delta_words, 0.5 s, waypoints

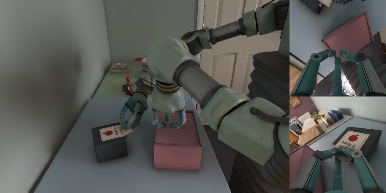R -86 420 609, -32 34 -88, -47 75 46, 0, tips 0 -7 146, 8 3 147, -7 5 147. L 54 332 491, 4 94 34, 10 -35 93, 12, tips 0 14 147, 12 -7 147, -12 -7 147. Base. Camera 509, -2 44 90, 100 5 0

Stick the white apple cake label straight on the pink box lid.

R right 12 up 64 away 5 tipaway 0 close 1t500502499i496499498m505495497 L right 0 open 1t500500500i500500500m500500500 B500500500
